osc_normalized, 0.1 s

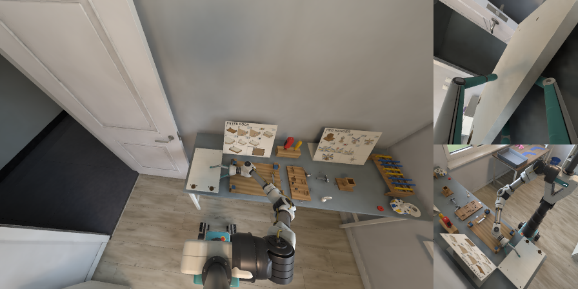R 559 70 883, 9 98 -17, -1 -17 -99, 45, tips 0 -29 200, 25 14 200, -25 14 200. Base. Camera 50 -4 1983, 57 4 -82, 6 -100 0

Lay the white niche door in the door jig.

[0.006, 0.049, -0.003, 0.011, 0.004, -0.002, 0.48, 0.000, 0.000, 0.000, 0.000, 0.000, 0.000, 0.000, 0.000, 0.000, 0.000, 0.000, 0.000]
